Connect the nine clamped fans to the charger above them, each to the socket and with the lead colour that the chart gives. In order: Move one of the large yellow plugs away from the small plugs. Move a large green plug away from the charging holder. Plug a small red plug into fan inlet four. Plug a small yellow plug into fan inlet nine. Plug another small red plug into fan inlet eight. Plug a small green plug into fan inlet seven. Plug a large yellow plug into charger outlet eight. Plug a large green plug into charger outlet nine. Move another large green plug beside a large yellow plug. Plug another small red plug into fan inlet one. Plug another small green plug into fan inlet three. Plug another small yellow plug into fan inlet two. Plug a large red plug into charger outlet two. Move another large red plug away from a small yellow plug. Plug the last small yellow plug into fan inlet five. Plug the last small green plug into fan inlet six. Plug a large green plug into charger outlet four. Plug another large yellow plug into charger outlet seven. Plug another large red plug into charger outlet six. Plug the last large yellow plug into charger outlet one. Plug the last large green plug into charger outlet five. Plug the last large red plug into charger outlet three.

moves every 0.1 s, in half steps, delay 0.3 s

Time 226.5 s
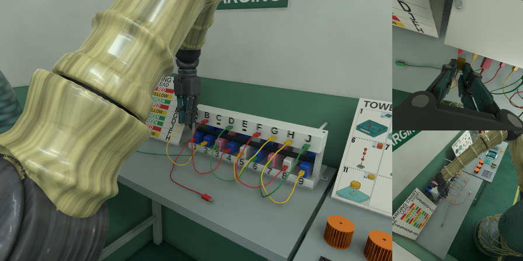C520 R492572476501600499580498440015e511452375

R501498502
R504496505
R506496509
R506498510
R506500510
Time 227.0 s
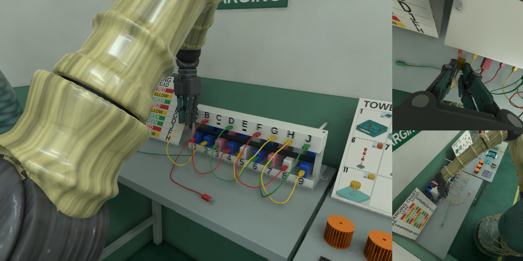C520 R493572476501600499580498441015e511452375

R506500509
R507500508
R509500512
R510500513
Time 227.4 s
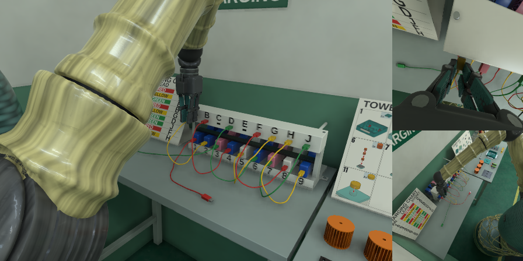C520 R494572478501600499580498441015e512453376

R510500515
R510500515
R500500500500500500500
R500500500502500499500
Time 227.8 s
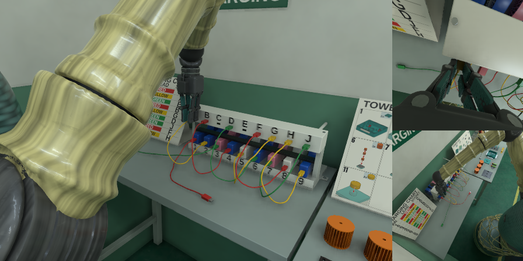C520 R495572479501600498580498440015e512454377

hold
hold
hold
hold
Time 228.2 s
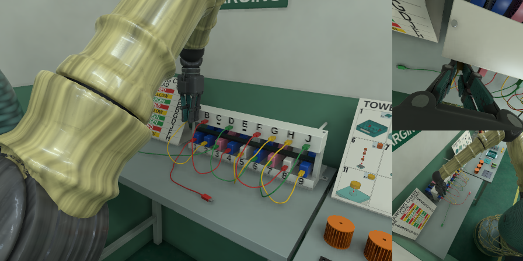C520 R495572479501600499580499440015e512454377

R500500500502500499500
R499500498
hold
hold
hold
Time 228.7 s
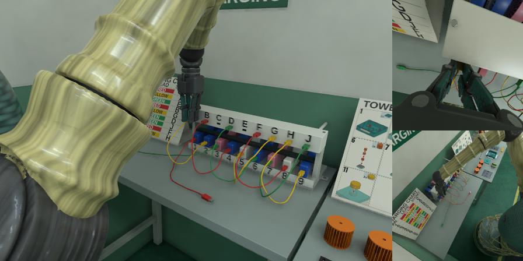C520 R495572479501600499580499440015e512454377

R499500498500500500513
hold
hold
hold
R497494497
